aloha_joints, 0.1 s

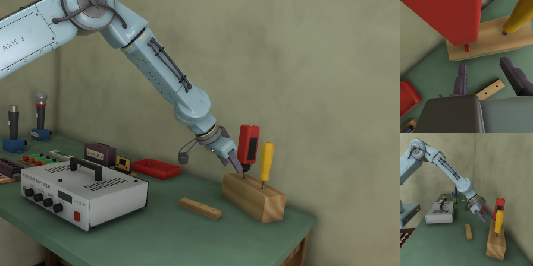R joints 14 47 -8 85 -8 10 13, 728 -242 122, 57 -29 -77, -45 -89 0, 56. Torso joints 480. Base. Camera -45 -663 352, 82 55 -18, 57 -82 10
[0.238, 0.826, -0.136, 1.487, -0.139, 0.172, 0.222, 0.78, 0.480, 0.000, 0.000, 0.000]

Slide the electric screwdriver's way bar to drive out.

[0.275, 0.867, -0.109, 1.419, -0.149, 0.196, 0.196, 0.78, 0.480, 0.000, 0.000, 0.000]
